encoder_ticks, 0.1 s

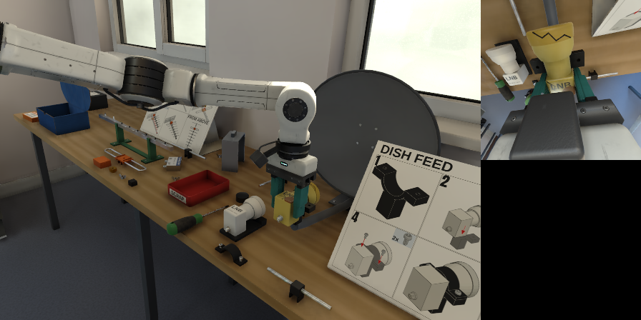R joints 19 70 72 49 -64 -89 -57, 768 -456 132, 0 0 -100, -12 -99 0, 48. Torso joints 391. Base. Camera 169 -772 526, 74 55 -39, 61 -79 2
2259,2845,2870,2603,1323,1031,1399,48,391,0,0,2048

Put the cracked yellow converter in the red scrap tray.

2250,2867,2883,2623,1299,1017,1385,38,390,0,0,2048
